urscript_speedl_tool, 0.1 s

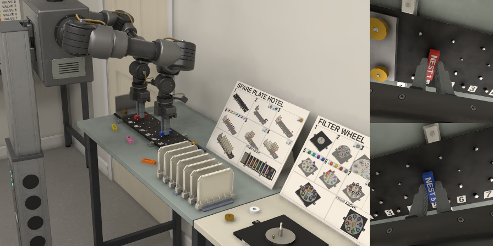R -82 905 2189, 0 100 0, 51 0 -86, 15. L -199 903 2381, 0 100 0, 52 0 -86, 15. Base. Camera 947, 0 37 93, 100 0 0

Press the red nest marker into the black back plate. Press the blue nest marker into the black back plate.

speedl(in_tool([0.000, -0.007, 0.017, 0.00, 0.00, 0.00]), a=5) # right
rq_move(255) # right
speedl(in_tool([0.017, -0.004, 0.001, -0.01, -0.16, 0.00]), a=5) # left
rq_move(255) # left
set_base([0.000, 0.000, 0.00])
